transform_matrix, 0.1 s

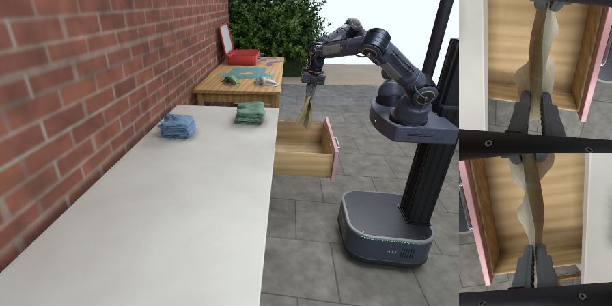R 526 -54 995, 11 2 -99, 99 3 11, 4. L 526 56 995, 11 -1 -99, -99 -3 -11, 12. Base. Camera 638 1629 1457, 18 -87 -46, -98 -19 -3
right matrix: -0.028 0.994 0.108 0.526 0.999 0.025 0.024 -0.054 0.022 0.108 -0.994 0.995; gripper: 0.004
left matrix: 0.027 -0.994 0.106 0.526 -1.000 -0.028 -0.013 0.056 0.016 -0.106 -0.994 0.995; gripper: 0.012
base: 0.000 0.000 0.000

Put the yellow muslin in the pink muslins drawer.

right matrix: -0.027 0.994 0.108 0.526 0.999 0.025 0.020 -0.053 0.017 0.109 -0.994 0.995; gripper: 0.000
left matrix: 0.027 -0.994 0.106 0.526 -0.999 -0.029 -0.015 0.057 0.018 -0.105 -0.994 0.995; gripper: 0.006
base: 0.000 -0.019 0.000
